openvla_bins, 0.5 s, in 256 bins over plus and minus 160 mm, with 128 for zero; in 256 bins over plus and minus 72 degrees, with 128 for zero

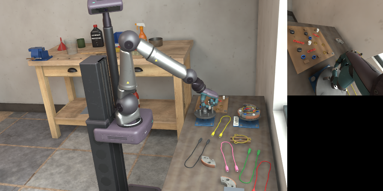R 353 68 1728, 10 92 39, 96 -18 19, 1, tips 18 34 107, 19 57 108, 7 44 66, -10 42 59, -21 40 53. Base. Camera 829, -10 -91 -39

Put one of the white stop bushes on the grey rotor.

128 129 128 128 128 128 27 128 120 130 128 135 129 128 128 127 128 128 128 128 128 128 128 128 128
